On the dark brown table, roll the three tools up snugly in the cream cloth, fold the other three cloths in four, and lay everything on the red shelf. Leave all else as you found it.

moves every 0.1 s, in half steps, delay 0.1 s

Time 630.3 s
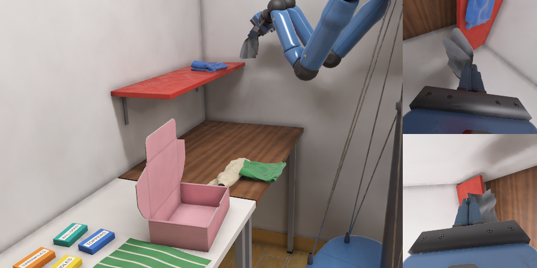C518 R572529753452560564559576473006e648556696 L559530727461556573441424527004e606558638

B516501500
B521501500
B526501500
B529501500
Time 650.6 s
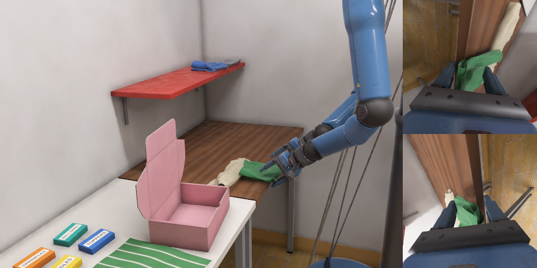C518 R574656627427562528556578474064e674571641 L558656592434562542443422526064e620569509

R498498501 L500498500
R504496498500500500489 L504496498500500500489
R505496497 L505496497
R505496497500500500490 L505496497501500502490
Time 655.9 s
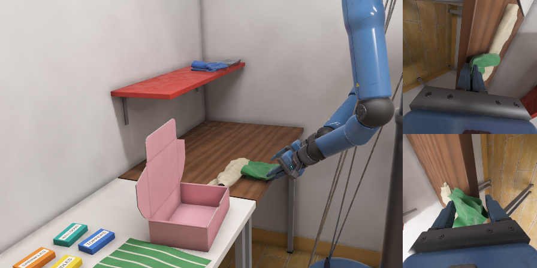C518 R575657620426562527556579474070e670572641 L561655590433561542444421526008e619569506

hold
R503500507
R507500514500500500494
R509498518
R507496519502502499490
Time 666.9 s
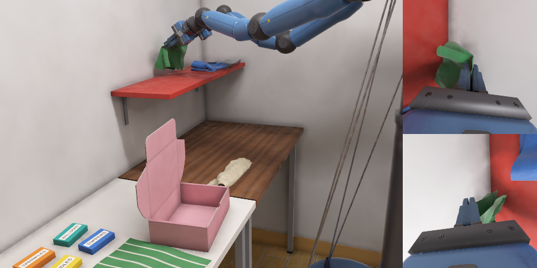C518 R479531722419550531546586479002e591534668 L460533687426550545455413521008e555513600

hold
R502500499
R502500499
hold
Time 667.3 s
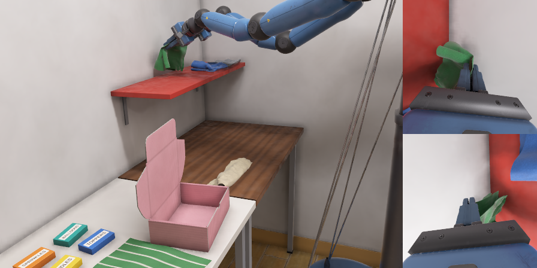C518 R479532722419550531546586479002e591534668 L460534687426550545455413521008e555513600

hold
hold
hold
R501498497
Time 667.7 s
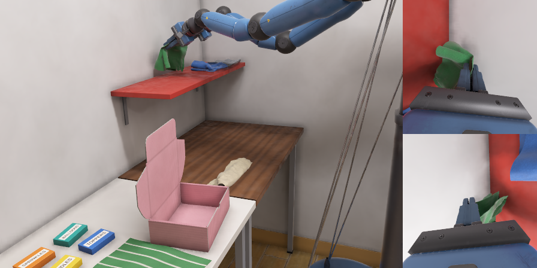C518 R479532722419550531546586479002e591534668 L460534687426550545454413521008e555513600

hold
hold
hold
R500498500 L500498500
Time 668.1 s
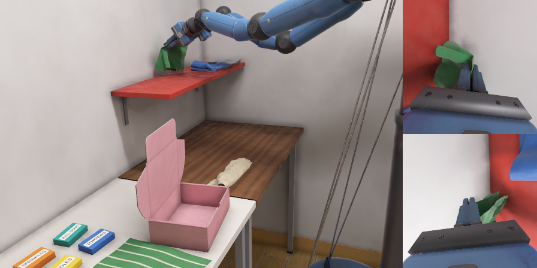C518 R479532721419550531546586479002e591534668 L460534687426550545455413521008e555513600

R495498503 L498498501
R489498505501500502500 L497498504501500502500
R481500511502500504500 L495500504
R474502515502500504500 L494502505502500504500
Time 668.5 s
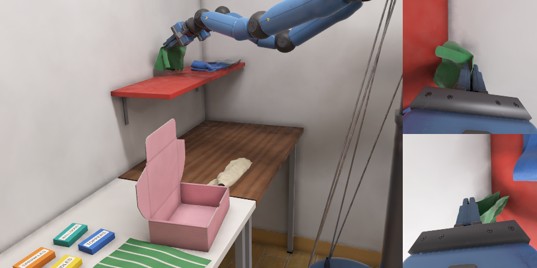C518 R477532722419549531545587479002e590532668 L459534688426549546455413521008e555512600

R476502514502500504500 L494504505
R482506509502500504500 L495506504502500504500
R491510504 L498510501
R496516502 L502518499
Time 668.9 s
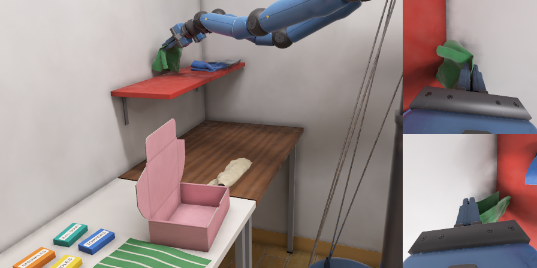C518 R472534725418547532543588480002e588528669 L458536689425547546457412520008e554510601

R500520500 L503520496
R504520498 L504520498
R513520494 L507518497
R520516490499500498500 L513516494499500498500
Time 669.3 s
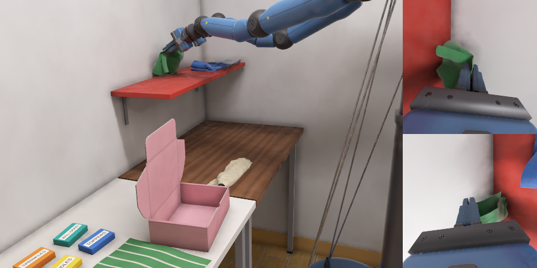C518 R472538725418547532543588480002e588529669 L458540688425547546457412520008e554511601

R525514488 L518514491
R527512487499500498500 L522514490
R529516486498500496500 L523516489499500498500
R527516487498500496500 L522516490497500495500
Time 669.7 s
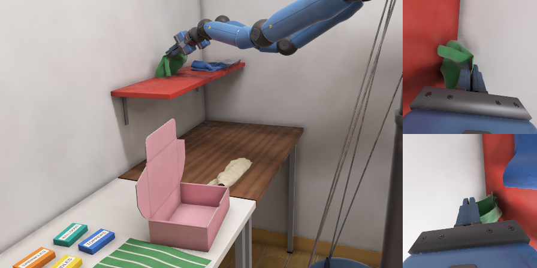C518 R477541722419549532544587480002e592535667 L462544687425548546456413521008e557519599

R525518488497500495500 L520518490497500495500
R526520490497500495500 L521520492497500495500
R524518491497500495500 L521520492497500495500
R520514490 L518514491498500496500
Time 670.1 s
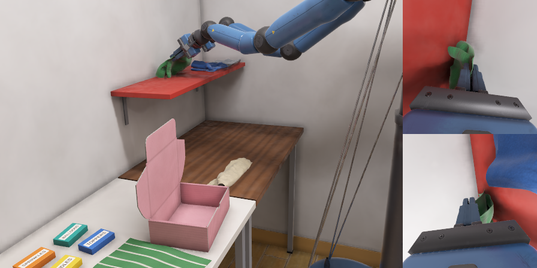C518 R483546720421552531548585478002e596541665 L467548685428552545452415522008e560525597

R514508493499500498500 L512510492498500496500
R510506493499500498500 L506506495
hold
hold
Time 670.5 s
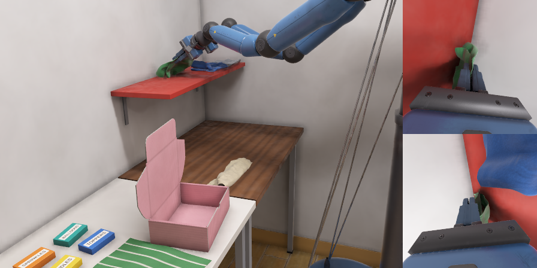C518 R486548718421554530549584477002e598544664 L469550683429554544450416523008e561528596

R500500500
hold
hold
R504502498499500498500 L504500498
R507506497 L507504497499500498500
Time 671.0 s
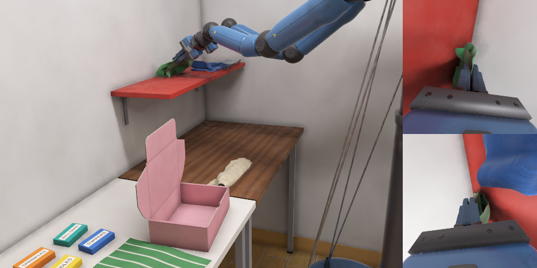C518 R486548718421554530549584477002e598544664 L469550684429554544450416523008e561528596

R514510493498500496500 L514510493498500496500
R522516490497500495500 L520514490497500495500
R524520486497500493500 L523518489497500493500
R528524484497500493500 L525520488497500493500
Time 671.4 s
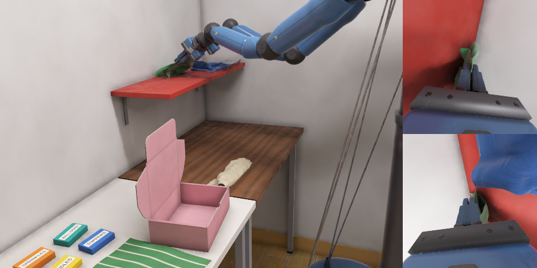C518 R489550717423557529552582476002e599546663 L472552682430557544448418524008e562531595

R528526484496500491500 L525522488497500493500
R529526486496500491500 L524524486496500491500
R529528486495500489500 L524524486495500489500
R528528484495500489500 L525526488495500489500
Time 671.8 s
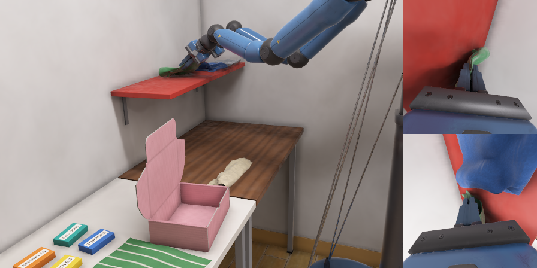C518 R495556714427562528557578474002e603549661 L477557679434562542443422527008e565535593

R524526486495500489500 L523522489496500491500
R522522490496500491500 L522516490497500490500
R520518490498500492500 L518516491497500490500
R516514492498500492500 L513512494497500493500
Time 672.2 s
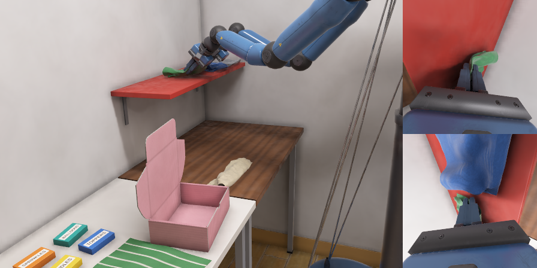C518 R501562711432569525562573471002e605552660 L482562677439569540437428529008e566538591

R509508496497500495500 L509506496
R504504498 L505502497499500498500
R504502498499500498500
hold
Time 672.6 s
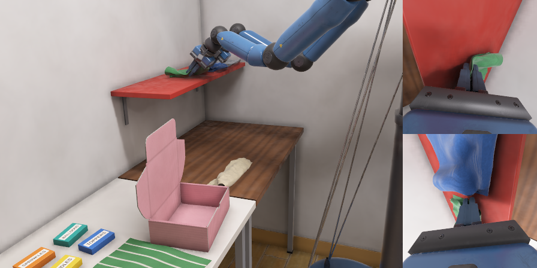C518 R503564710435572524565570470002e606552660 L485564676442571539435430530008e567539591

hold
R500500500
R500500500500500500516 L500498500500500500510
R496496502 L498498501
R491494504500500500528 L495496503500500500522
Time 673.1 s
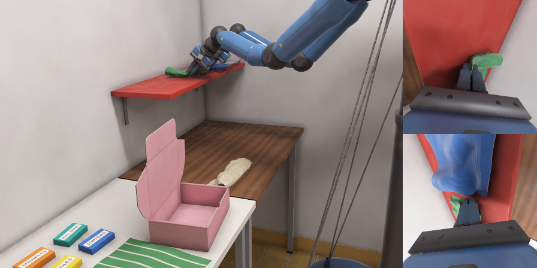C518 R503564710435572524565569470002e606552660 L484564676442572539435431530008e567539591

R491492504 L493494503
R493492503500500500535 L495494503500500500526
R496492502 L496494502
R500492500500500500512 L500494500500500500506
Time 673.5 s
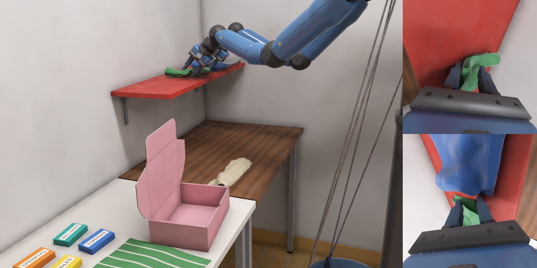C518 R501563711435572524565569470040e604551661 L483563677442572539435431530040e565537592

R505494497 L505494497
R509494496 L511494495
R514496493 L514494493
R520496490 L518498491
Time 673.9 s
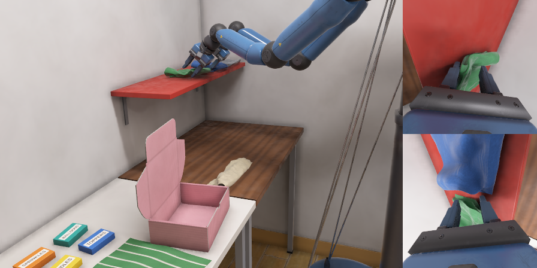C518 R502562710435572524565569470046e604551660 L484562676442571539435430530046e566537592

R522498490 L522498490
R523496489500500500503 L523496489500500500503
R525492488 L525492488
R527488487 L527486487
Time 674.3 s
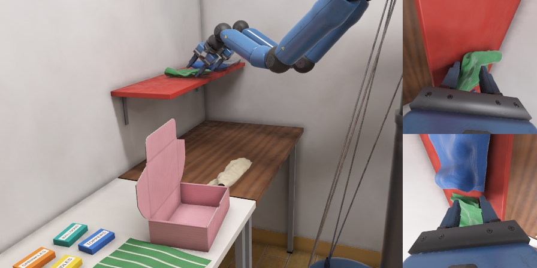C518 R507561708435572524565569470047e608554659 L489561674442572539435431530046e569541590

R525478488 L527478487
R525466488 L525466488
R523456489 L522456490
R520450490 L520448490
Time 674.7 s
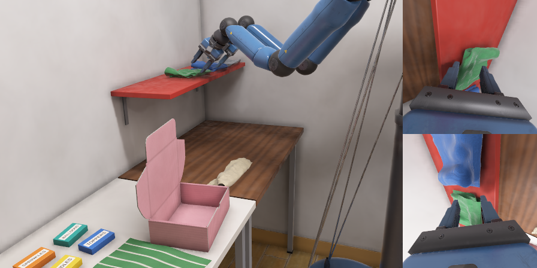C518 R513555705435572524565569470049e610556658 L495555671442572539435431530049e572545588

R516446492 L516446492
R513448494 L513450494
R507468497 L507470497
R502490499 L502490499
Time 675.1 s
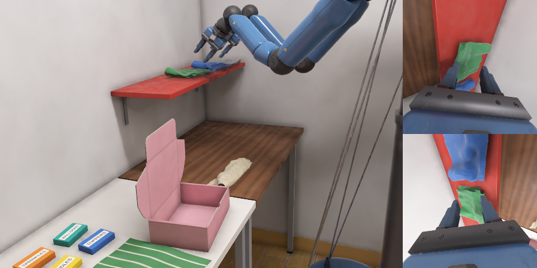C518 R516544704435572524565570470049e608554659 L498544670442571539435430530049e572543590

hold
hold
R504502494 L505500491499498498500
R510504484499500498500 L511504481498498496500
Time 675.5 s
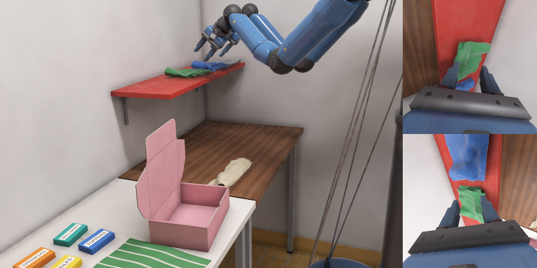C518 R516544703435572524565569470049e608554659 L498544669442572538434431530049e572543590

R519508471497500495500 L520508464496498495500
R527514458497500490503 L529514446495498494503
R531520450497500488500 L535522434494498492500
R533526444497498488500 L537528429492496488500
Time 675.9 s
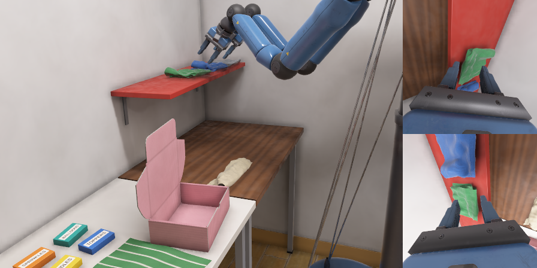C518 R522547695440576523570564468049e610557655 L504547659445576535431435532052e574549585

R533532444497498488500 L537532429492496488500
R531536445494500487500 L534536433492496488500
R530542448493500486500 L532544433491496486500
R529546450496498487504 L529548435489496487504
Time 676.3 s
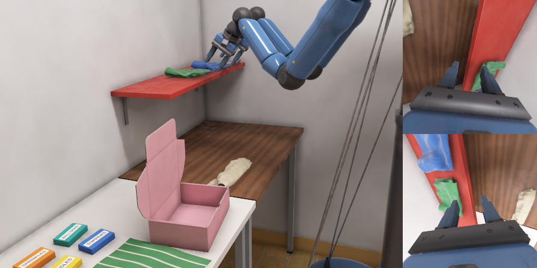C518 R528554684446582520575558467052e613560650 L511554645450582529425443533052e577555579

R528552451496498487500 L527552436490496489500
R528556451495498485500 L526556439492494488500
R528560451495498485500 L527560440491494486500
R528562451496498487504 L525562441489496487503
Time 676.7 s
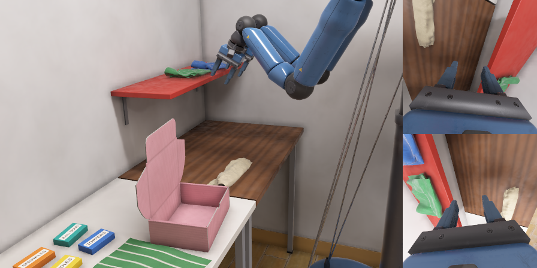C518 R534566673455588516581548466056e619564645 L517566631457588522419452533056e582562569

R526562452496498487500 L525562441490496489500
R527560454496498487500 L525560441492496488500
R527558454496498487500 L525558441491498486500
R525558455496498487504 L526560443491498486504
